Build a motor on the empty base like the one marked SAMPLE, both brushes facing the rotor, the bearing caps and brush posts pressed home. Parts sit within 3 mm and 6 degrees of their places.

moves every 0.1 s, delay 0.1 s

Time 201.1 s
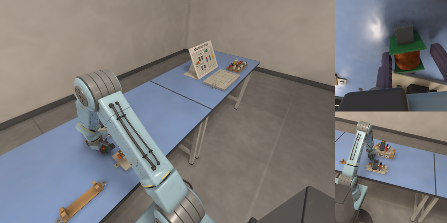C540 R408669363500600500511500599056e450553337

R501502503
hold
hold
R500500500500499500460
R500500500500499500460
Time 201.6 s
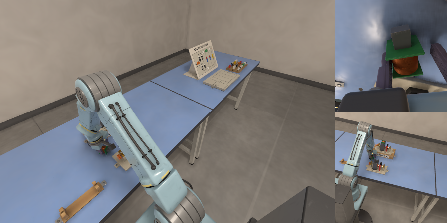C540 R408670364500600500512500599056e450554338

R500500500500500500460
R500500500500500500460
R500500500500500500490
R500500500500500500490
R500500500500500500490
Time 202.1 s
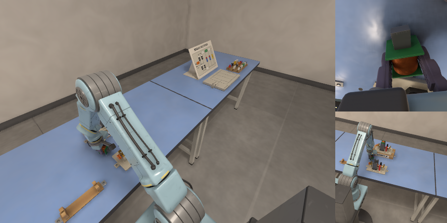C540 R408670364500600500511500599037e450554338

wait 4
R500494500
R500487500500501500500
R501477500501503500500
R503468500501506500500
R509460499500511500500
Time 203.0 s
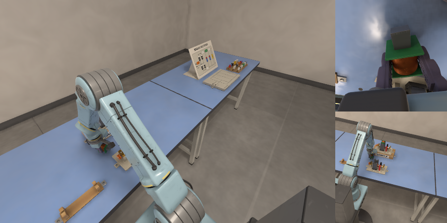C540 R408665364500600500513500599036e452551336

R516456499499514500500
R525457498500517500500
R533462497500518499500
R542470497499518499500
R546479497499518500500
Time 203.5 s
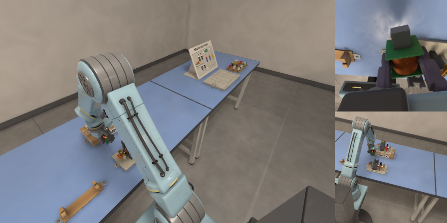C540 R419643364500600500539500592036e465536325

R546490497500516500500
R541499497500513499500
R531507498500509499500
R520511499500506500500
R510508500
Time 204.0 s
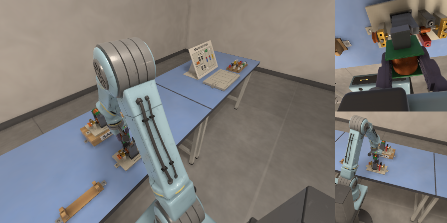C540 R441640362500600499563500578036e477529319

hold
hold
R500499500
R500500500
R500503500
R500507500
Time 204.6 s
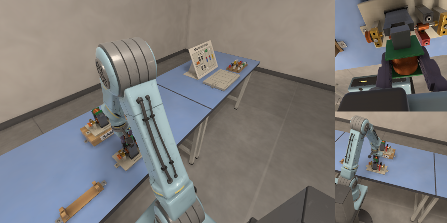C540 R444642362500600499565501576036e477529320

R500510500
R500511499501501500500
R500510500
R500508500
R500507500
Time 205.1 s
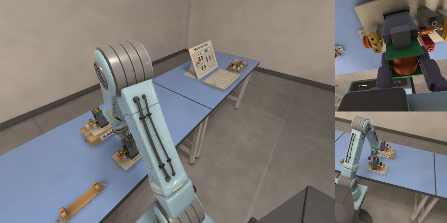C540 R444648362500600500565500576036e475531323

R500507500
R501504500
hold
hold
hold
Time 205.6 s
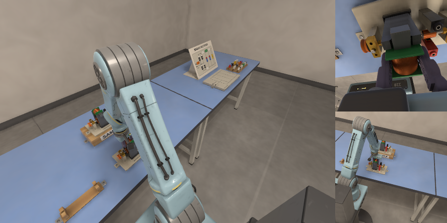C540 R444651362500600500565500576036e473533325

R500500500500500500510
R499500499500500500509
hold
hold
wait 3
R500494500
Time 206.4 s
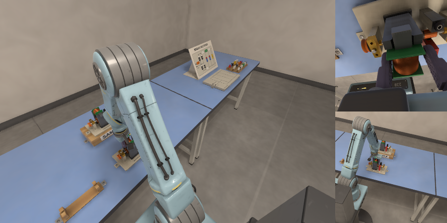C540 R444651362500600500565500576046e473533325

R499486499
R499479499
R500475499
R505472494
R510472487500500500527
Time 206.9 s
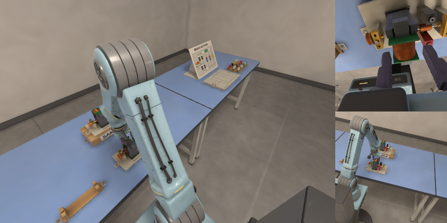C540 R444642361500600500565500576046e477529320

R515471481
R519470477
R519474477
R518478478
R514487482
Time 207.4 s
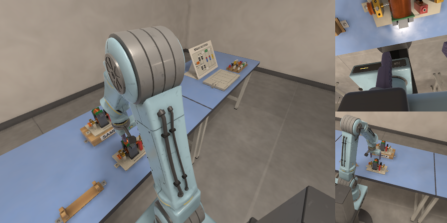C540 R452626351500600500565500576072e490521303

R511494487
R506498493
hold
hold
hold
